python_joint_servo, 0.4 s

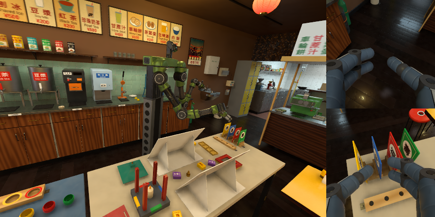R joints -20 31 81 56 -88 53, 676 138 246, 55 55 -63, 73 -68 5, 22, tips 0 -20 145, 12 19 147, -12 19 146. L joints 72 13 142 30 -94 100, 263 685 410, 9 82 -56, 99 -10 0, 20, tips 0 19 145, 12 -18 147, -12 -18 146. Torso joints 659. Base. Camera 706 -1282 722, -45 84 -31, 87 50 7
right.servo_j([-0.344, 0.536, 1.420, 0.970, -1.537, 0.919])
right.gripper.move(0.022)
right.move_thumb(0.000, -0.020, 0.145)
right.move_index(0.012, 0.019, 0.147)
right.move_middle(-0.012, 0.019, 0.146)
left.servo_j([1.263, 0.220, 2.479, 0.527, -1.632, 1.746])
left.gripper.move(0.020)
left.move_thumb(0.000, 0.019, 0.145)
left.move_index(0.012, -0.018, 0.147)
left.move_middle(-0.012, -0.018, 0.146)
torso.move(0.659)
base.move(0.000, 0.000, 0.000)

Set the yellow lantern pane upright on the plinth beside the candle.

right.servo_j([-0.469, 0.701, 1.047, 0.968, -1.423, 0.753])
right.move_index(0.012, 0.019, 0.146)
left.servo_j([1.263, 0.220, 2.481, 0.528, -1.633, 1.746])
left.move_thumb(0.000, 0.019, 0.146)
left.move_middle(-0.012, -0.018, 0.147)
